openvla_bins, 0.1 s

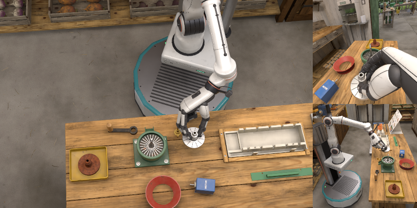R 156 121 1727, 6 91 40, -99 9 -7, 19, tips 21 46 176, 33 87 178, 9 87 178, -14 60 79, -31 60 72. Base. Camera 1764, 3 -40 -91

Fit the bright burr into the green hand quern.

112 126 114 127 129 131 8 128 128 128 128 128 128 128 128 128 128 128 128 128 128 128 128 128 128
